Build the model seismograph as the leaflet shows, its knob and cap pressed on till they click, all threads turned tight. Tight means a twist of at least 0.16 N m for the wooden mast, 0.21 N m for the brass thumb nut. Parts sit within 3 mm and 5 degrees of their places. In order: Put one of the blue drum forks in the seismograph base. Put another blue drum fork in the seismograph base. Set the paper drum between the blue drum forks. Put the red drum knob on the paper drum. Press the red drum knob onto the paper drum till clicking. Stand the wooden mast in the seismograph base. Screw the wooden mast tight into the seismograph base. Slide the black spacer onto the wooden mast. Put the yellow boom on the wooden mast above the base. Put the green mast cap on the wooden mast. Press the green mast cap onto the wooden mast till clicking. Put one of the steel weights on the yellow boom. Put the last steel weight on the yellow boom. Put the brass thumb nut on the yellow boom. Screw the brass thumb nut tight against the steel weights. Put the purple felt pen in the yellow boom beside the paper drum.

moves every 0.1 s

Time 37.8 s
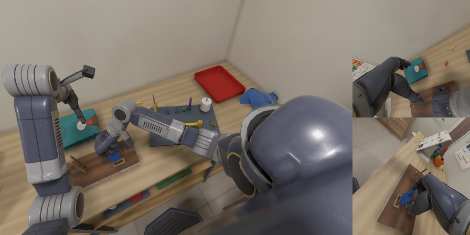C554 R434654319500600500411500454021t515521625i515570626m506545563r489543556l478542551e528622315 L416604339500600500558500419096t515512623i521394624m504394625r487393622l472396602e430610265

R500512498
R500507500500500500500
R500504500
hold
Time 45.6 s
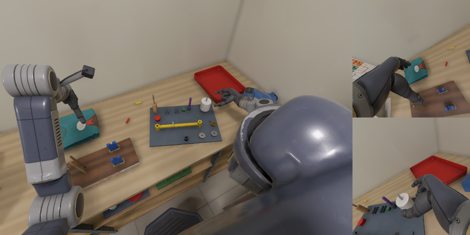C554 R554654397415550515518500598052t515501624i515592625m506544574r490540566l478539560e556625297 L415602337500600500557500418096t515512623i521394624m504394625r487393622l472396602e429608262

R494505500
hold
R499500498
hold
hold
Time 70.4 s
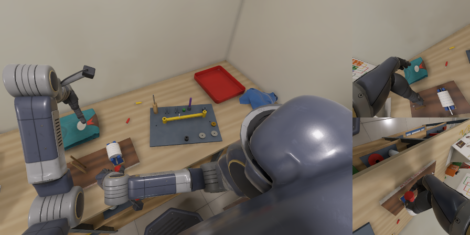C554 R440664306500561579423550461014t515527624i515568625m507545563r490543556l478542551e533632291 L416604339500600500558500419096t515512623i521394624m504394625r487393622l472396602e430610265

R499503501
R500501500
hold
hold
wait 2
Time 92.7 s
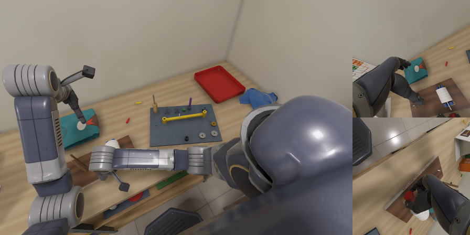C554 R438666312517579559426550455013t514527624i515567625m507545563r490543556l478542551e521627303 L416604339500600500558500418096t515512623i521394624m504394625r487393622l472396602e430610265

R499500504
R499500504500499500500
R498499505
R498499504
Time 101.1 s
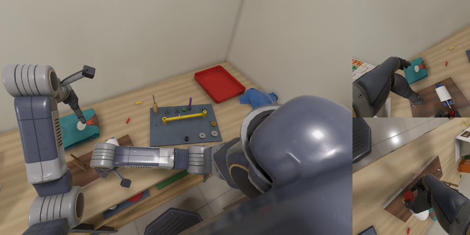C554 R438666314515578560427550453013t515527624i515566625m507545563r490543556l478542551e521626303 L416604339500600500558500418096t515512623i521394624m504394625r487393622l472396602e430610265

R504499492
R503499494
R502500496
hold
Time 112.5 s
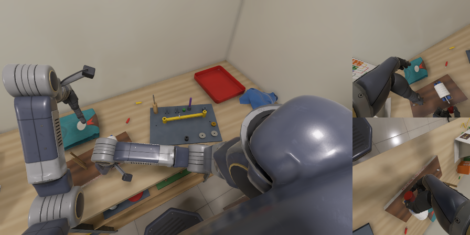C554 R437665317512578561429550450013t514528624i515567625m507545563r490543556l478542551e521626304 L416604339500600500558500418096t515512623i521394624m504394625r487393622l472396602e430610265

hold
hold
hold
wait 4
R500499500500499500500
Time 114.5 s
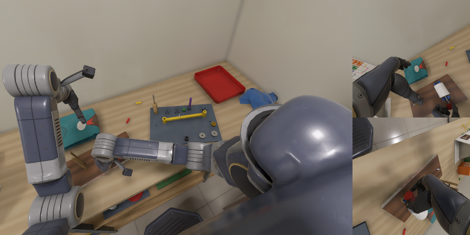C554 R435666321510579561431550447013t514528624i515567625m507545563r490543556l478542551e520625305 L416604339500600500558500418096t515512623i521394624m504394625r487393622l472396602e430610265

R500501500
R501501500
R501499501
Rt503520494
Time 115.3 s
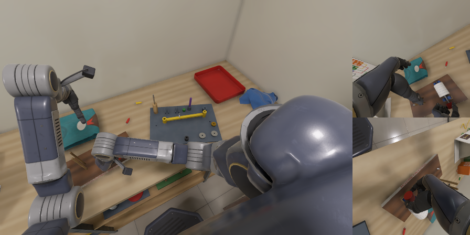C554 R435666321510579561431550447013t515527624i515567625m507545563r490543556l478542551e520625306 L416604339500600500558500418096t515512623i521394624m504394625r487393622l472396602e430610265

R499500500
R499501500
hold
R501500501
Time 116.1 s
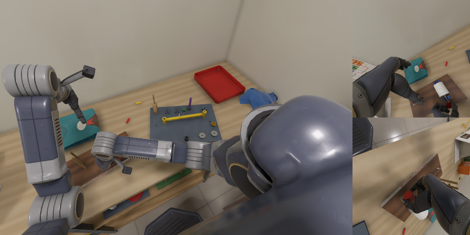C554 R434666322511579560431550447013t516527624i516567625m507545563r490543556l478542551e520625306 L416604339500600500558500419096t515512623i521394624m504394625r487393622l472396602e430610265

R498499504
R501500499
hold
hold
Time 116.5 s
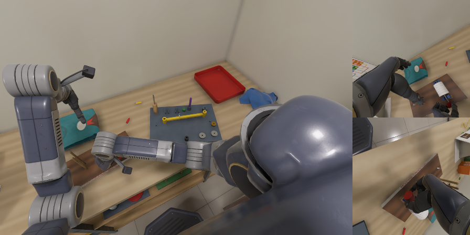C554 R434666322511579561431550447013t515528624i516567625m507545563r490543556l478542551e520625306 L416604339500600500558500419096t515512623i521394624m504394625r487393622l472396602e430610265

hold
hold
hold
R503499494
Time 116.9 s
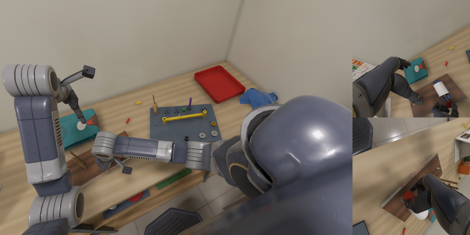C554 R435666322510579561431550447013t515528624i516567625m507545563r490543556l478542551e520625306 L416604339500600500558500418096t515512623i521394624m504394625r487393622l472396602e430610265

R505499489
R506499489
R504499492
R503500495
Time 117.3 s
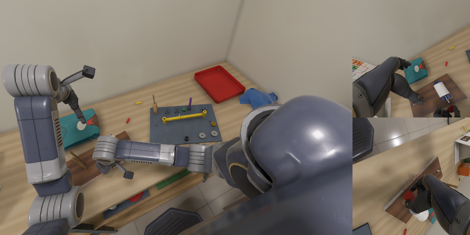C554 R436666318510579561431550447013t515528624i516567625m507545563r490543556l478542551e522626304 L416604339500600500558500418096t515512623i521394624m504394625r487393622l472396602e430610265

R502500496
hold
hold
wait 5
R500499503501499500500
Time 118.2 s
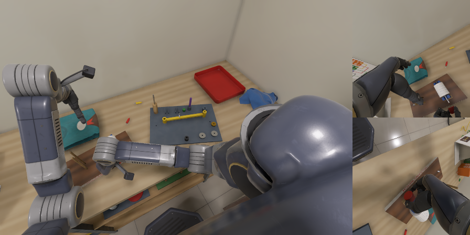C554 R437666318510579561431550447013t515528624i516567625m507545563r490543556l478542551e522626304 L416604339500600500558500418096t515512623i521394624m504394625r487393622l472396602e430610265

R499499506501498500500
R499499506
R498499506500499500500
R498499504
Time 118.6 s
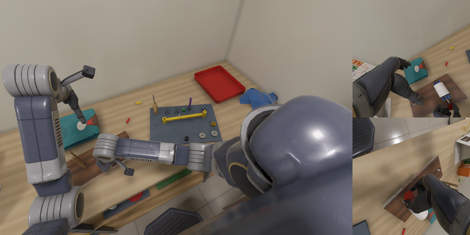C554 R436666321509578561432550446013t515528624i516567625m507545563r490543556l478542551e521626305 L416604339500600500558500418096t515512623i521394624m504394625r487393622l472396602e430610265

R499500502
hold
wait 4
R500499499
R500498500
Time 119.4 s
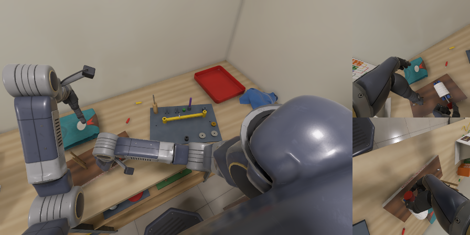C554 R435666321509578561432550446013t515528624i516567625m507545563r490543556l478542551e521625305 L416604339500600500558500418096t515512623i521394624m504394625r487393622l472396602e430610265

hold
R500499500t503519494i502482494
R500500500
hold
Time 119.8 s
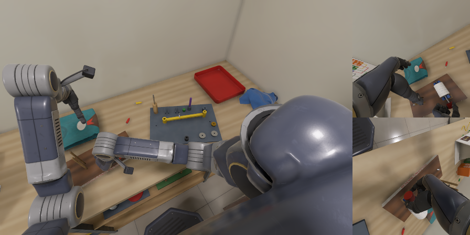C554 R435665322509578561432550446013t516527624i515567625m507545563r490543556l478542551e521625306 L416604339500600500558500418096t515512623i521394624m504394625r487393622l472396602e430610265

R500500500
hold
hold
R501499500
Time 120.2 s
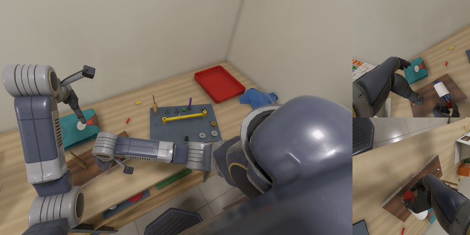C554 R435666322509578561432550446013t516527624i515566625m507545563r490543556l478542551e521625306 L416604339500600500558500419096t515512623i521394624m504394625r487393622l472396602e430610265

R500499501
hold
hold
Rt500520494
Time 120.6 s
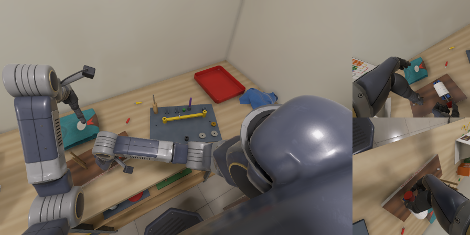C554 R435665322509578561432550446013t516527624i515566625m507545563r490543556l478542551e520625306 L416604339500600500558500418096t515512623i521394624m504394625r487393622l472396602e430610265

R500499500
hold
R500500500
hold
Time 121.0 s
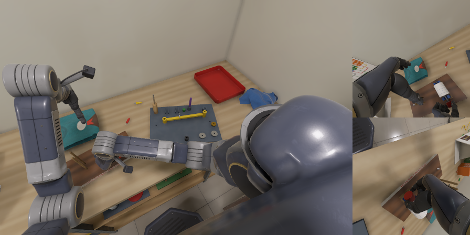C554 R435665323509578561432550446013t515527624i515567625m507545563r490543556l478542551e520625306 L416604339500600500558500418096t515512623i521394624m504394625r487393622l472396602e430610265

hold
hold
hold
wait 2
R500500500
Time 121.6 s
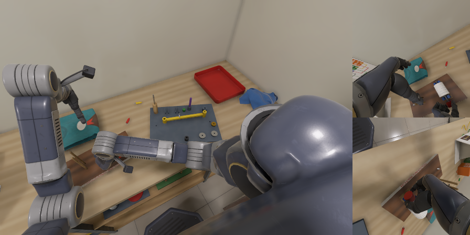C554 R435666323509578561432550446013t515527624i515567625m507545563r490543556l478542551e520625306 L416604339500600500558500419096t515512623i521394624m504394625r487393622l472396602e430610265

hold
hold
R500500500
hold
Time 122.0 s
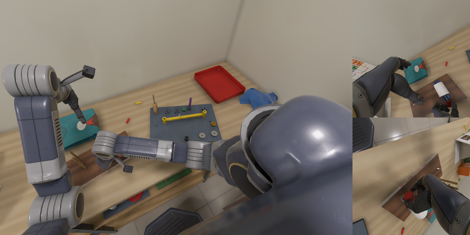C554 R434666323509578561432550446013t515527624i515566625m507545563r490543556l478542551e520625306 L416604339500600500558500418096t515512623i521394624m504394625r487393622l472396602e430610265

R499500500
hold
R500500500
R500500500
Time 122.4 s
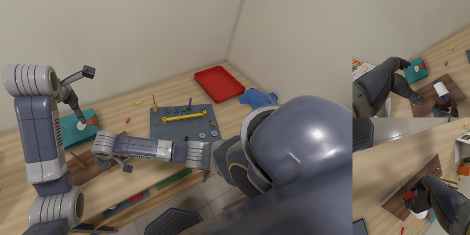C554 R434666323509578561432550446013t515527624i515566625m507545563r490543556l478542551e520625306 L416604339500600500558500418096t515512623i521394624m504394625r487393622l472396602e430610265

hold
hold
hold
R500500500
hold
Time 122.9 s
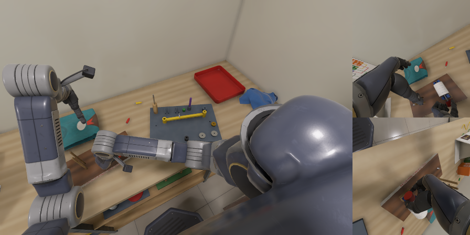C554 R434666324509578561432550446013t515527624i515566625m507545563r490543556l478542551e520625307 L416604339500600500558500419096t515512623i521394624m504394625r487393622l472396602e430610265

hold
hold
R500499499
hold
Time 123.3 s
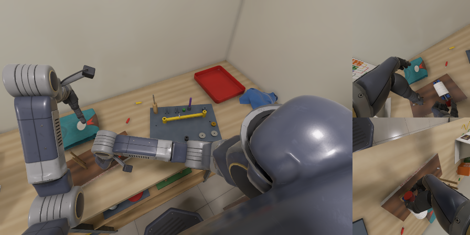C554 R434665324509578561432550446013t515527624i515566625m507545563r490543556l478542551e520625307 L416604339500600500558500418096t515512623i521394624m504394625r487393622l472396602e430610265

R500499500
hold
hold
hold
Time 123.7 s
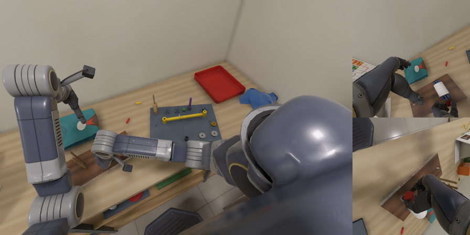C554 R434665324509578561432550446013t515527624i515566625m507545563r490543556l478542551e520625307 L416604339500600500558500419096t515512623i521394624m504394625r487393622l472396602e430610265

R500498499
hold
hold
R501499499
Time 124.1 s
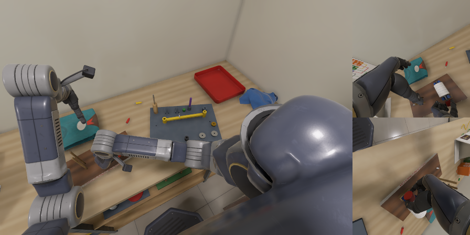C554 R434665324509578561432550446013t515527624i515567625m507545563r490543556l478542551e519624307 L416604339500600500558500418096t515512623i521394624m504394625r487393622l472396602e430610265

hold
hold
hold
hold
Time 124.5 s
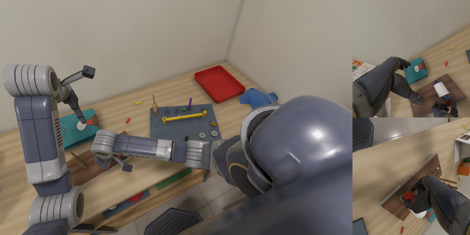C554 R434665324509578561432550446013t515527624i515567625m507545563r490543556l478542551e520624307 L416604339500600500558500418096t515512623i521394624m504394625r487393622l472396602e430610265

Rt500514496i502487496
Rt500504499i501496499
Rt500499500i500501500
Rt500498500i500502500
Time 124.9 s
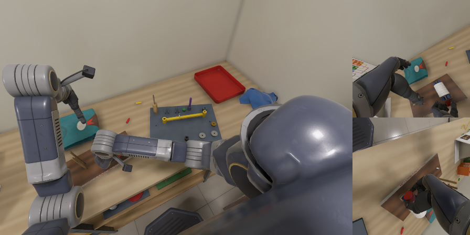C554 R434665324509578561432550446016t515526624i515568625m507545563r490543556l478542551e520624307 L416604339500600500558500419096t515512623i521394624m504394625r487393622l472396602e430610265

Rt500497500i500503500
Rt500495500i500504500m500500501r500500501
Rt500491500i500508500m500499505r500497503l500499501
Ri500506500m500499506r500498506l501498505
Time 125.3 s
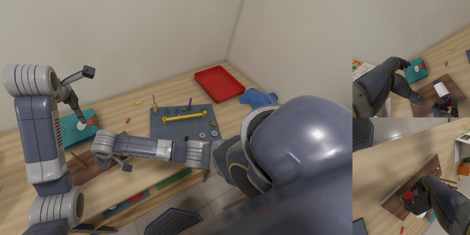C554 R434665324509578561432550446026t514519624i515575625m507544566r490541558l478541551e520624307 L416604339500600500558500418096t515512623i521394624m504394625r487393622l472396602e430610265

Rm500500506r500499504l501497505
Rm500500506r500500506l501499505
Rm500500505l500500504
Rr500500504
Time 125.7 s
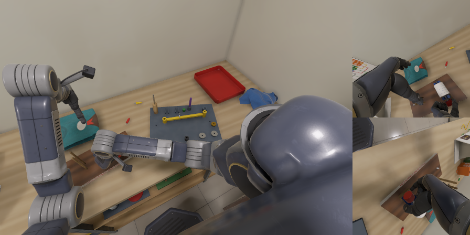C554 R434665324509578561432550446029t514516624i515577625m507544573r490540564l479539558e520624307 L416604339500600500558500418096t515512623i521394624m504394625r487393622l472396602e430610265

R500498499l500500502
R500493497
R500488494
R500484492
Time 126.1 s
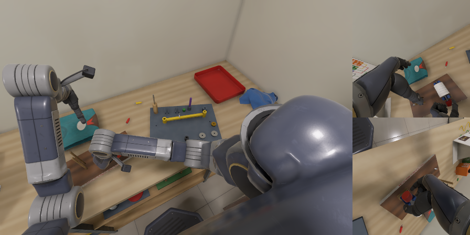C554 R434661322509578561432550446029t514516624i515577625m507544574r490540566l479539559e519624307 L416604339500600500558500418096t515512623i521394624m504394625r487393622l472396602e430610265

R500484492
R500491495
R500497498
hold
hold
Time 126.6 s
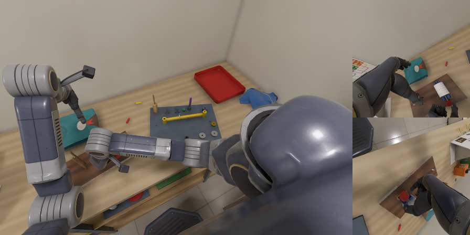C554 R434658321509578561432550446029t514516624i515577625m507544574r490540566l479539559e518623308 L416604339500600500558500418096t515512623i521394624m504394625r487393622l472396602e430610265

Ri500501500
Rt500493501i500510500m499501507r500500502
Rt500476499i502528496m498514527r499500514l501497506
Rt500461492i504538490m497550540r496527543l499508531
Rt499462486i506540483m498571528r494568543l494544545
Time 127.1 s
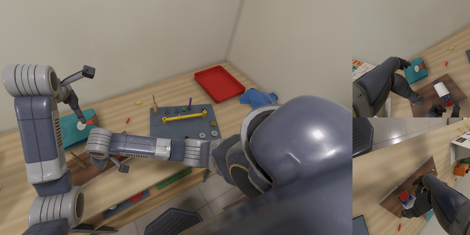C554 R434658321509578561432550446075t514492623i517604621m504560604r489543587l479537571e518623308 L416604339500600500558500418096t515512623i521394624m504394625r487393622l472396602e430610265

Rt501472484m500565506r497587518l488581520
Rt500486489i502512491r501562494l489574492
Rt501494494m500518493l496540479
Rt500498497r501507496l502512488
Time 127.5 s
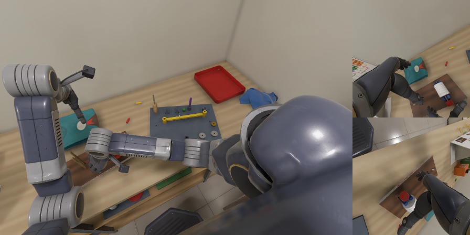C554 R434658321509578561432550446096t515464608i521629607m504626610r487628606l467621588e518623308 L416604339500600500558500418096t515512623i521394624m504394625r487393622l472396602e430610265

Rt500504503i500496504m500499502r500497503l503500499
R500499500499503501500t500503502i500499501m500499501r500496504l502498502
R499498502497508501500t500507505i500497502m500498501
R498496503496512501500t500501501i501500500
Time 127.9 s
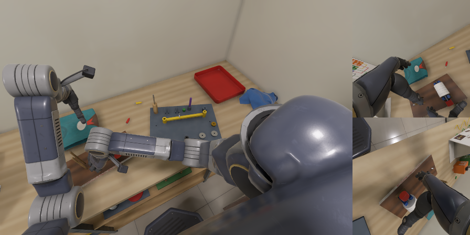C554 R433658321512580559429548449096t515468610i521627609m504627610r487626609l470621588e517623308 L416604339500600500558500418096t515512623i521394624m504394625r487393622l472396602e430610265

R497495505495515502500t500504503i500497502m500498501
R496495506493518503500t500499500i500498502m500498502
R496495507492522504500t500502501i500499500m500500501
R496494508492525505500t500508505i500497502m500498501
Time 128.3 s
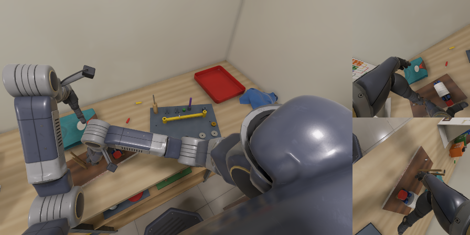C554 R432656323523586545415541467096t515470612i521625611m504626612r487626609l470621588e514622308 L416604339500600500558500419096t515512623i521394624m504394625r487393622l472396602e430610265

R496493509492527506500t500501501i500501500m500501500
R497493510493528508500t500504503i500498502m500499501
R497493509493528508500t500494497i500503499m500501500
R497493509494528509500t500495497i500501500m500500501
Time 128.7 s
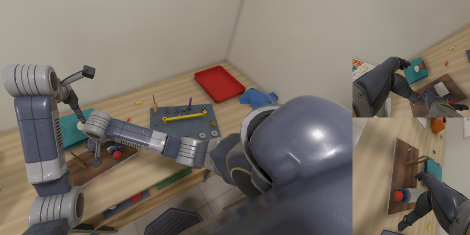C554 R430654327528593523404529502096t515473615i521624612m504625612r487626609l470621588e513622307 L416604339500600500558500418096t515512623i521394624m504394625r487393622l472396602e430610265

R497493509495528510500
R498494508496528510500t500498498
R498493508497528510500i500499500
R499494508498527510500
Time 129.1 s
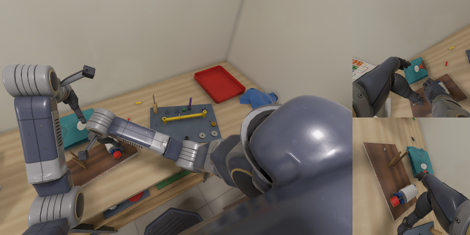C554 R429651331520598505410516542096t515468611i521625611m504626613r487626609l470621588e514624304 L416604339500600500558500418096t515512623i521394624m504394625r487393622l472396602e430610265

R499494507499526510500
R499494506500525510500
R498496506501522509500
R499500504501518507500
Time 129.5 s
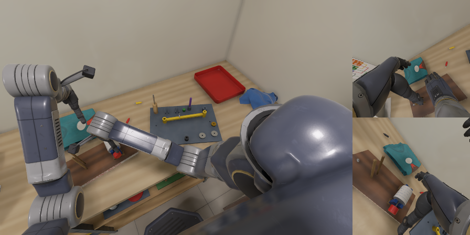C554 R427649334505600500431504572096t515468611i521624611m504626613r487626609l470621588e514626300 L416604339500600500558500418096t515512623i521394624m504394625r487393622l472396602e430610265

R500504503501514505500
R500508501501508502500
R500511499500503501500
R500509499
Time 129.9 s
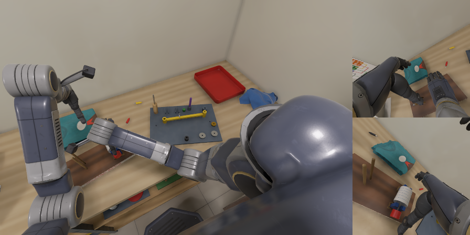C554 R426652335500600500442500581096t515468611i521624611m504626613r487626609l470621588e515627298 L416604339500600500558500419096t515512623i521394624m504394625r487393622l472396602e430610265

R501505500
hold
hold
hold
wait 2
